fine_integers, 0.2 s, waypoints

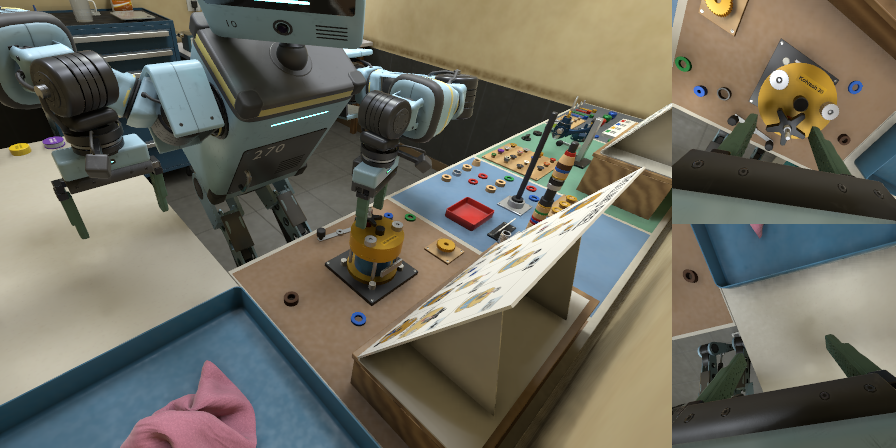R 295 -439 210, 0 0 -100, 0 -100 0, 110. L 465 -32 142, 0 0 -100, 31 -95 0, 72. Base. Camera 862 -513 577, -57 55 -61, 66 75 6
29472,-43900,21038,-31411,7,-4,11000,46489,-3232,14200,31008,4999,-11,7173,0,0,0

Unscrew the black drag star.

29464,-43911,21072,-31413,11,-13,11000,46692,-3139,14200,31320,-2378,-14,7173,2,16,1
